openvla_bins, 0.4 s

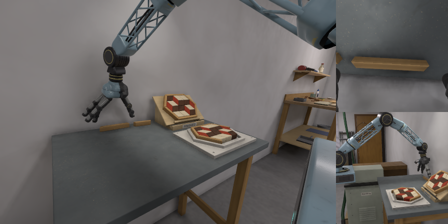R -265 19 762, -16 92 36, -79 10 -60, 152, tips 0 -93 176, 30 125 157, 0 91 178, -30 125 157. Base. Camera 295, 7 -97 -24

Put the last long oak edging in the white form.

127 141 130 128 128 128 255 128 128 128 128 128 128 128 128 128 128 128 128 128 128 128
